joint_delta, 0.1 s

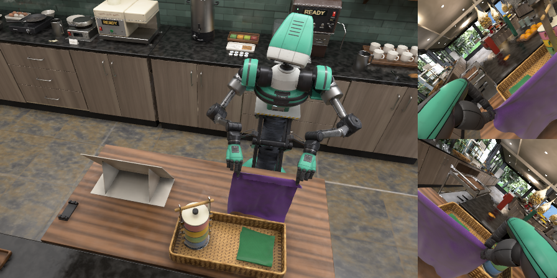R joints 52 31 -29 91 33 -64 17, 667 -186 1051, 33 8 -94, 92 18 34, 0, tips 13 42 126, 16 54 126, 7 45 63, -10 43 56, -22 42 51. L joints 69 32 -57 90 32 -61 41, 668 90 1058, 35 -7 -93, -92 19 -36, 0, tips 14 -42 125, 16 -54 126, 6 -45 63, -10 -43 56, -22 -42 51. Torso joints 291. Base. Camera 1593 -157 2103, -73 -13 -67, -19 98 1

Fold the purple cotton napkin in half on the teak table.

R443531504570497476529500t504525490i505474489m500499500r500500500l500500500 L461532493572489472534500t503478491i505523490m500500500r500500500l500500500 B500500500
